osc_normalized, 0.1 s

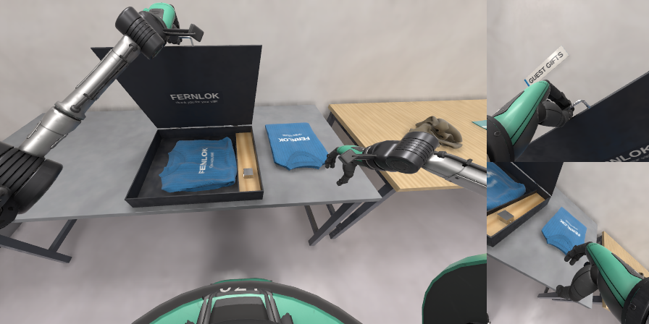R 405 -314 204, 1 0 -100, 100 1 1, 54, tips 15 12 124, 24 81 125, 6 81 125, -10 40 66, -22 39 59. L 716 166 498, 76 2 -65, -65 -2 -76, 0, tips 13 -44 123, 19 -51 125, 4 -50 124, -12 -45 121, -28 -54 109. Base. Camera 95 -4 611, 67 -3 -74, -5 -100 0

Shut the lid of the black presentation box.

[0.000, 0.000, 0.000, 0.000, 0.000, 0.000, -0.12, 0.000, 0.000, 0.000, 0.000, 0.000, 0.000, 0.000, 0.000, 0.000, 0.000, 0.000, 0.000, 0.000, 0.000, 0.000, 0.017, 0.001, 0.000, 0.000, 0.000, 0.000, 1.00, 0.000, 0.000, 0.000, 0.000, 0.000, 0.000, 0.000, 0.000, 0.000, 0.000, 0.000, 0.000, 0.000, 0.000, 0.000, -0.018, 0.000, 0.000]
